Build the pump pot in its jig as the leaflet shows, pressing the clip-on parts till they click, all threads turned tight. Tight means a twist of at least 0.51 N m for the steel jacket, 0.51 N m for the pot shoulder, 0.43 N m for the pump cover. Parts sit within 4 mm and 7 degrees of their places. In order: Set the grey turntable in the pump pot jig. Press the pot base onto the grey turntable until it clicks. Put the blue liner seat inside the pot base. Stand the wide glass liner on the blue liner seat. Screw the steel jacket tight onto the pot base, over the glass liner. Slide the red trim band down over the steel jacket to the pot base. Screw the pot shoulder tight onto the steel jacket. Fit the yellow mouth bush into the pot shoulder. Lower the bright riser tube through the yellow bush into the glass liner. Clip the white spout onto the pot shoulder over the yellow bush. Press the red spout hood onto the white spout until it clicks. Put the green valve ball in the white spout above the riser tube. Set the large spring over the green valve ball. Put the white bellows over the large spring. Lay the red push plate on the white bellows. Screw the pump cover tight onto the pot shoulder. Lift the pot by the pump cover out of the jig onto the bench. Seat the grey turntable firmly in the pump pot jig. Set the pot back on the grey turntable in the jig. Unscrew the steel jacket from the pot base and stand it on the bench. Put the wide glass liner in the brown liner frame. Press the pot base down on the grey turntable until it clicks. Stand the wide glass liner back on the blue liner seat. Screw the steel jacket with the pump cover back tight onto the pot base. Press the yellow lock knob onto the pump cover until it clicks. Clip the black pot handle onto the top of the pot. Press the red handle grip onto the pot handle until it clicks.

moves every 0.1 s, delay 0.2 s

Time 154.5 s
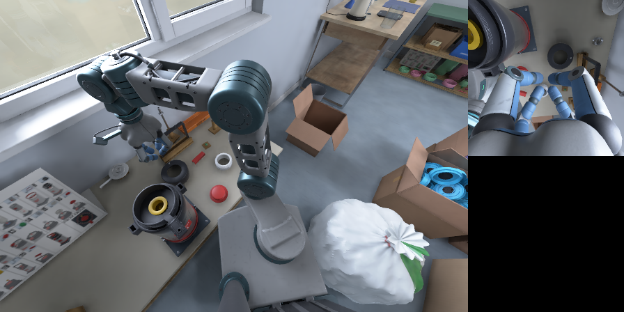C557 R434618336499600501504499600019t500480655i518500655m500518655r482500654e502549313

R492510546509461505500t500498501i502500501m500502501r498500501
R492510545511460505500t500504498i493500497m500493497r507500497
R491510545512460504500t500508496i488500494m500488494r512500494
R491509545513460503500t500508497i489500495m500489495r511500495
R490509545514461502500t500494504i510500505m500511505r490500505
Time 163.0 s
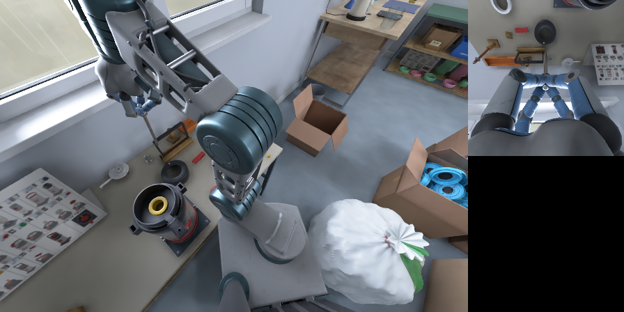C557 R436577336476595518403477491006t500486655i512500654m500512654r487500655e503546285

R514483460499500500500e511503477
R515482461498500501500e512503481
R514482461497500501500
R514481461
R514480462498499500500
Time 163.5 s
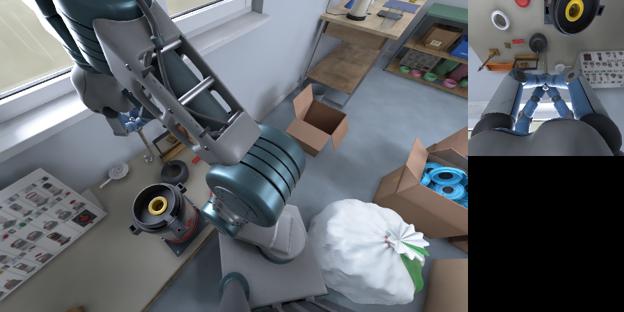C557 R444568315475595516403476492006t500486655i512500654m500512654r487500655e509547271

R514486460497499501500
R515493459497499501500
R515498460497500501500
R513500463497500501500
R511502470
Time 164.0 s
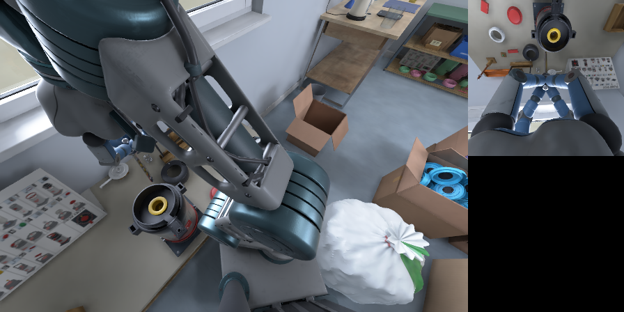C557 R451562293473595513404474492006t500486655i512500654m500512654r487500655e516550263

R508502478498499500500
R504501488
hold
Rt500511494i480499487m500482489r520499487
hold
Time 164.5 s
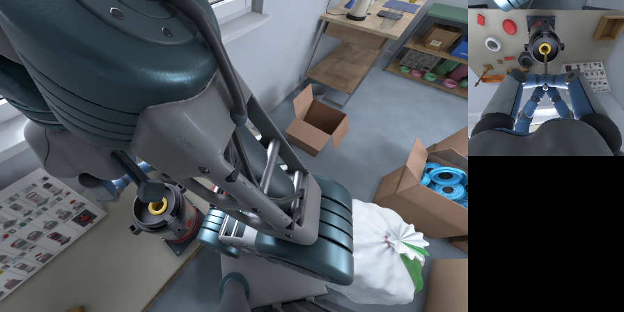C557 R455563283473596510404473492006t500486655i512500654m500512654r487500655e521552259

hold
hold
R499506501e500500496
R497512503499500499500
R496517503499500497500
R496521503499500497500
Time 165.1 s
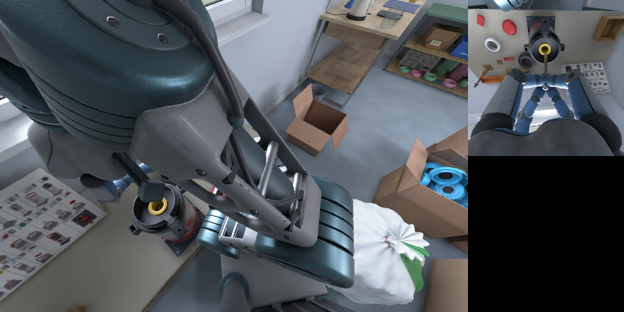C557 R454565284473596509404474493006t500486655i512500654m500512654r487500654e521552259

R495520502499500497500
R495517501499500497500
R495513502
R496508502500500499500
R499504501
